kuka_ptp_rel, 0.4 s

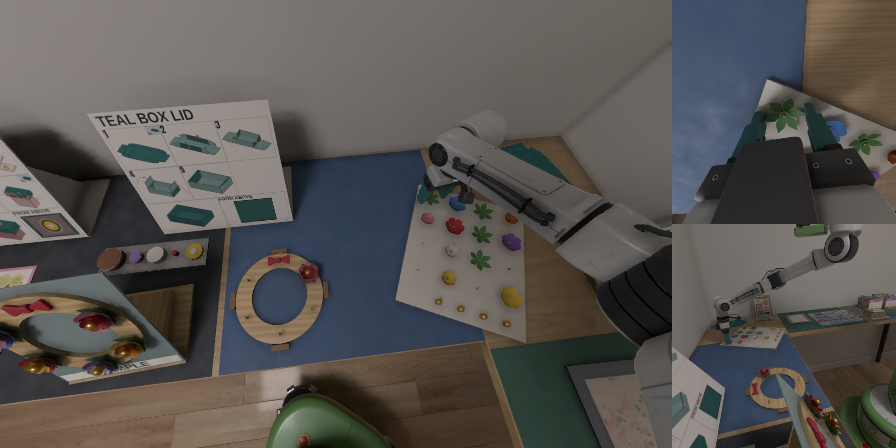R joints 18 70 -101 71 74 -74 14, 924 143 22, 0 0 -100, 70 -72 0, 57. Torso joints 479. Base. Head 29 66. Camera 495 224 575, 36 20 -91, 48 -88 0

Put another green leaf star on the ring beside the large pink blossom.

PTP_REL {A1 0.70, A2 1.14, A3 0.17, A4 1.90, A5 0.59, A6 -0.93, A7 0.85}
GRIP(56.7)
